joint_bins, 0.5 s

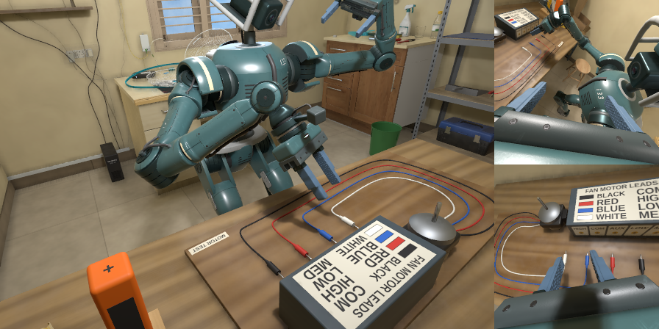R joints 61 44 -40 109 -121 88 32, 553 -201 134, 58 23 -78, 28 -96 -8, 50. L joints 87 65 -22 117 -33 90 13, 243 183 384, -1 -83 -56, -93 -20 31, 110. Torso joints 259. Base. Camera 867 -602 460, -72 49 -49, 58 81 -4

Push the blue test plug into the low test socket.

146 107 107 112 101 168 172 115 128 128 128 128 128 128 128 255 128 128 128 128
